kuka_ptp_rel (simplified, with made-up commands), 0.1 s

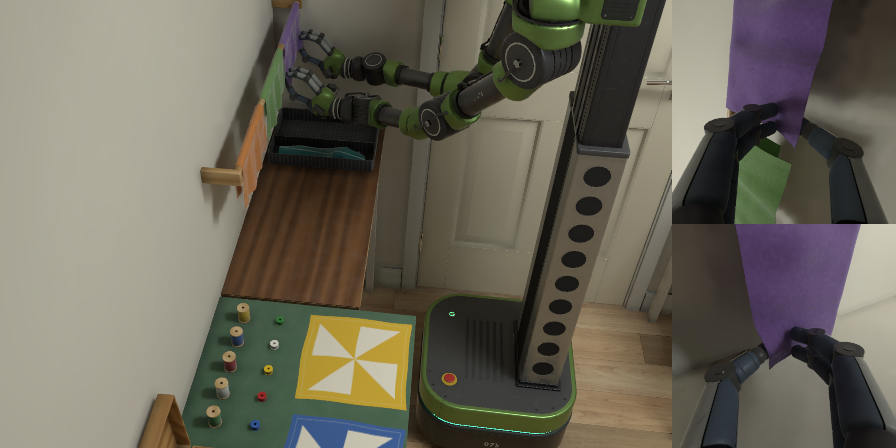R joints 23 5 81 74 -15 -75, 685 -416 304, 84 -13 53, -52 8 85, 12, tips 0 -15 146, 12 15 146, -12 15 147. L joints -46 35 35 -106 -36 115, 688 -223 295, 83 -17 53, 52 -11 -85, 12, tips 0 14 145, 12 -14 146, -12 -15 146. Torso joints 717. Base. Camera 297 1669 1506, 10 -73 -68, -99 -14 0

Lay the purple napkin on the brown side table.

R: PTP_REL {A1 -0.01, A2 0.10, A3 -0.31, A4 0.76, A5 0.06, A6 -0.78}
R: GRIP(3.3)
R: SET_thumb({thumb_x 0.0, thumb_y 1.5, thumb_z 0.0})
R: SET_index({index_x 0.0, index_y -1.4, index_z 0.0})
R: SET_middle({middle_x 0.0, middle_y -1.4, middle_z 0.0})
L: PTP_REL {A1 0.03, A2 0.43, A3 -1.04, A4 -0.81, A5 -0.16, A6 0.99}
L: GRIP(2.8)
L: SET_thumb({thumb_x 0.0, thumb_y -1.5, thumb_z 0.0})
L: SET_index({index_x 0.0, index_y 1.4, index_z 0.0})
L: SET_middle({middle_x 0.0, middle_y 1.4, middle_z 0.0})
